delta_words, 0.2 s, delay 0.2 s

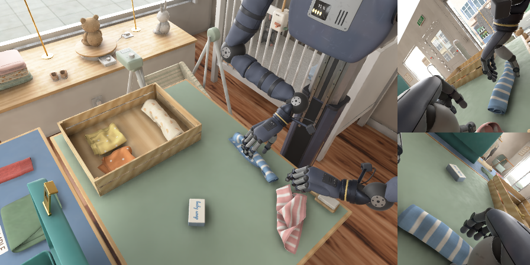R 238 770 638, -15 98 -8, -87 -17 -46, 54, tips 15 12 125, 21 81 125, 4 82 125, -12 83 122, -28 85 109. L 320 722 479, -50 83 25, 73 56 -38, 14, tips 15 -26 124, 15 -68 125, 6 -43 74, -10 -40 66, -21 -39 59. Base. Camera 1604, 2 72 69, 100 -3 0

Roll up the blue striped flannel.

R left 1 down 13 near 1 tipaway 1 tipright 2 open 1t500498500i500500500m500500500r500500500l500500500 L right 0 open 1t500500500i500500500m500500500r500500500l500500500 B500500500
